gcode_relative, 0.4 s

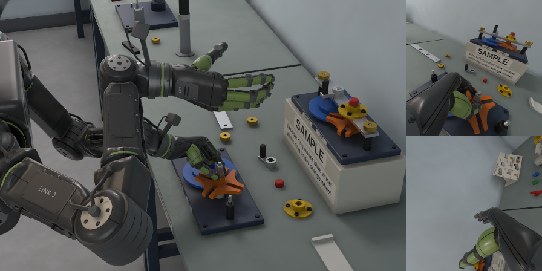R 489 -225 482, 90 44 4, 43 -87 -21, 96, tips 15 -12 123, 21 106 124, 4 106 125, -13 107 122, -28 104 102. L 508 2 84, 55 -50 -67, -67 -74 0, 6, tips 17 -31 124, 18 -59 126, 7 -45 63, -10 -43 56, -22 -42 51. Base. Camera 143 -1241 1027, 22 81 -54, 96 -26 -1

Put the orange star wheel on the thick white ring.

T1 G91 G1 X-0.1 Y0.3 Z0.1
T2 G91 G1 X-0.4 Y0.8 Z-9.6 A0.0 B0.0 C0.0 S0.0
